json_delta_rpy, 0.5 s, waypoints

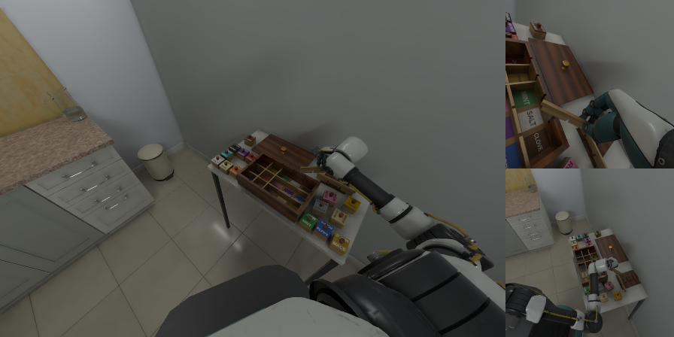R 443 -504 146, 2 -2 -100, 91 -42 2, 0, tips 15 39 124, 28 51 124, 6 54 125, -10 40 62, -19 36 58. Base. Camera 65 -34 699, 64 -23 -74, -35 -94 0

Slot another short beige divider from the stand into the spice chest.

{"arm": {"position": {"x": 21.8, "y": 107.9, "z": -3.2}, "rotation": {"roll": 0.0, "pitch": -1.3, "yaw": 35.5}, "thumb": {"thumb_x": 4.7, "thumb_y": 33.5, "thumb_z": -17.6}, "index": {"index_x": -8.3, "index_y": -14.5, "index_z": -7.6}, "middle": {"middle_x": -1.5, "middle_y": -16.0, "middle_z": -9.5}, "ring": {"ring_x": -0.3, "ring_y": 0.2, "ring_z": -0.3}, "little": {"little_x": 0.8, "little_y": 0.4, "little_z": 0.1}}, "base": {"forward": -0.1, "left": 0.0, "turn_left": 0.0}}
